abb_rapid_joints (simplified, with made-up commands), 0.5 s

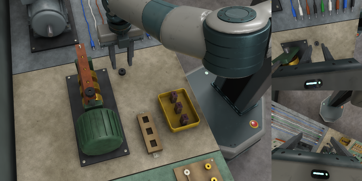R joints 125 64 -80 138 -48 104 -99, 322 -301 399, 0 0 -100, 0 100 0, 128. L joints 92 0 -110 88 -87 70 -19, 551 -109 57, 0 0 -100, -96 27 0, 43. Torso joints 729. Camera 809 380 763, -29 -45 -85, -85 52 2
T_ROB_R: MoveAbsJ [125.4,64.2,-80.2,137.9,-47.6,104.4,-99.2], v10, fine, tool0;
T_ROB_R: g_MoveTo 128.0;
T_ROB_L: MoveAbsJ [92.3,-0.1,-109.9,87.9,-86.9,70.3,-18.8], v10, fine, tool0;
T_ROB_L: g_MoveTo 42.8;
Set_torso [728.9];

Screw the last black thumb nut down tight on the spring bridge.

T_ROB_R: MoveAbsJ [125.5,64.1,-80.2,137.8,-47.6,104.5,-99.2], v10, fine, tool0;
T_ROB_L: MoveAbsJ [89.5,-1.2,-112.8,85.7,-88.8,67.3,-19.1], v80, fine, tool0;
T_ROB_L: g_MoveTo 39.8;
